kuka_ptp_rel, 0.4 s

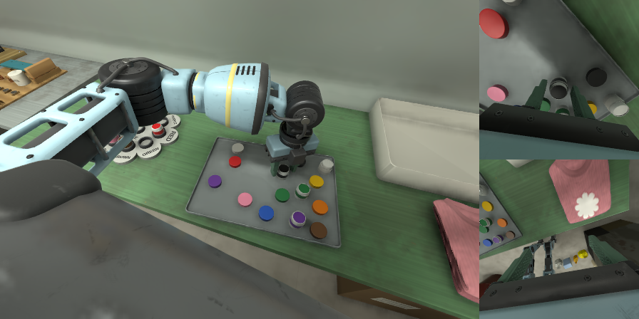R joints 146 65 -98 121 -69 100 -123, 394 -303 1083, 0 0 -100, 0 -100 0, 110. L joints 110 19 -92 91 -95 86 -69, 507 52 885, 0 0 -100, 63 -77 0, 47. Torso joints 417. Base. Head 25 52. Camera 177 32 1317, 56 26 -78, 42 -91 0

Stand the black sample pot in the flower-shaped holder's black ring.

L: PTP_REL {A1 -0.02, A2 -0.02, A3 -0.03, A4 0.15, A5 -0.04, A6 0.00, A7 0.18}
L: GRIP(28.6)
